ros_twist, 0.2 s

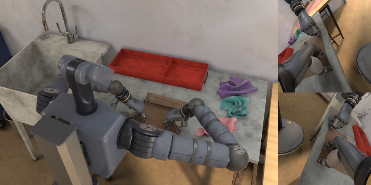R 388 -199 15, 0 -1 -100, -2 100 -1, 23, tips 15 20 124, 16 74 126, 6 44 74, -10 40 66, -21 40 59. L 365 -11 15, 0 0 -100, -24 97 0, 23, tips 15 -20 125, 15 -73 126, 6 -44 74, -10 -40 66, -21 -39 60. Base. Camera -472 -558 1141, 62 39 -68, 48 -87 -6

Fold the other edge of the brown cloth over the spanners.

right_twist: {linear: {x: 0.001, y: 0.000, z: -0.011}, angular: {x: 0.00, y: 0.00, z: 0.00}}
right_gripper: {position: 0.023}
right_thumb: {thumb_x: 0.000, thumb_y: 0.000, thumb_z: 0.000}
right_index: {index_x: 0.000, index_y: 0.000, index_z: 0.000}
right_middle: {middle_x: 0.000, middle_y: 0.000, middle_z: 0.000}
right_ring: {ring_x: 0.000, ring_y: 0.000, ring_z: 0.000}
right_little: {little_x: 0.000, little_y: 0.000, little_z: 0.000}
left_twist: {linear: {x: 0.000, y: 0.003, z: -0.013}, angular: {x: 0.00, y: 0.00, z: 0.00}}
left_gripper: {position: 0.024}
left_thumb: {thumb_x: 0.000, thumb_y: 0.000, thumb_z: 0.000}
left_index: {index_x: 0.000, index_y: 0.000, index_z: 0.000}
left_middle: {middle_x: 0.000, middle_y: 0.000, middle_z: 0.000}
left_ring: {ring_x: 0.000, ring_y: 0.000, ring_z: 0.000}
left_little: {little_x: 0.000, little_y: 0.000, little_z: 0.000}
cmd_vel: {linear: {x: 0.000, y: 0.000}, angular: {z: 0.00}}
